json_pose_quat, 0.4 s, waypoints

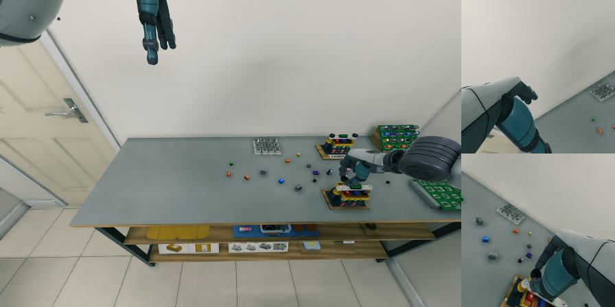R 562 -446 149, 1 0 -100, 100 1 1, 9, tips 22 38 153, 24 79 155, 9 55 79. L 655 159 553, 0 0 -100, -100 0 0, 119, tips 21 14 152, 30 -130 154, 6 -130 154. Base. Camera 185 -1 649, 72 -1 -70, -2 -100 0
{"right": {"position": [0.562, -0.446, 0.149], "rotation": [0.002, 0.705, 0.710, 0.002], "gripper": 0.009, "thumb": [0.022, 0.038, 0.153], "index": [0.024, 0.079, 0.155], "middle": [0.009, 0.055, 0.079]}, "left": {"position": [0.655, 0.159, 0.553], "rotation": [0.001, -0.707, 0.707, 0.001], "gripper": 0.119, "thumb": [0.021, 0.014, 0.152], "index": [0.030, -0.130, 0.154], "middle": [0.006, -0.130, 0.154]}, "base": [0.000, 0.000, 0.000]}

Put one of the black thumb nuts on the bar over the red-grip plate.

{"right": {"position": [0.553, -0.445, 0.138], "rotation": [-0.001, 0.701, 0.713, 0.000], "gripper": 0.000, "thumb": [0.023, 0.045, 0.152], "index": [0.024, 0.073, 0.153]}, "left": {"position": [0.655, 0.160, 0.553], "rotation": [0.000, -0.707, 0.707, 0.000]}}
